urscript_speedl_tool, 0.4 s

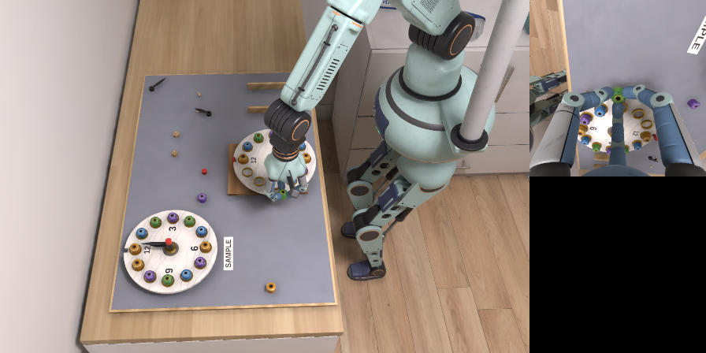R 50 1034 716, 0 100 -1, -95 0 32, 17, tips 0 -16 146, 15 8 146, -14 8 146. Base. Camera 1126, 0 81 59, 100 0 0

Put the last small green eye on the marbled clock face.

speedl(in_tool([-0.071, 0.062, 0.020, 0.01, 0.01, 0.11]), a=5)
rq_move(251)
set_thumb([0.000, 0.000, 0.000])
set_index([0.000, 0.000, 0.000])
set_middle([0.000, 0.000, 0.000])
set_base([0.000, 0.000, 0.000])
